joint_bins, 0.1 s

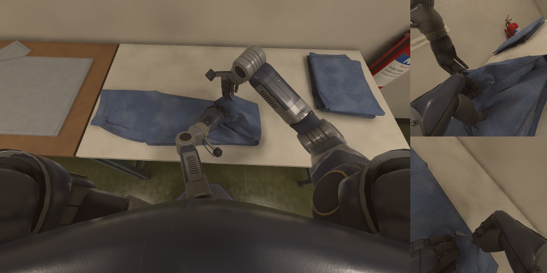R joints 29 50 -67 93 33 -87 34, 517 -89 932, -16 -3 -99, 97 20 -17, 0, tips 13 41 125, 22 52 126, 1 51 125, -13 47 122, -28 49 109. L joints 77 -54 -55 98 36 -48 -101, 437 -68 859, 43 -31 -85, -69 49 -53, 37, tips 15 -21 125, 21 -73 125, 4 -73 125, -12 -74 122, -28 -76 109. Torso joints 621. Base. Head 0 66. Camera 92 -1 1458, 41 0 -91, 0 -100 0

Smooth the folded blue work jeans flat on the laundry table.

128 128 128 128 128 128 128 1 128 128 128 128 128 128 128 128 128 128 128 128 128 128 128 131 124 131 128 128 125 122 99 128 128 128 128 128 128 128 128 128 128 128 128 128 128 128 128 128 128 128 128 128
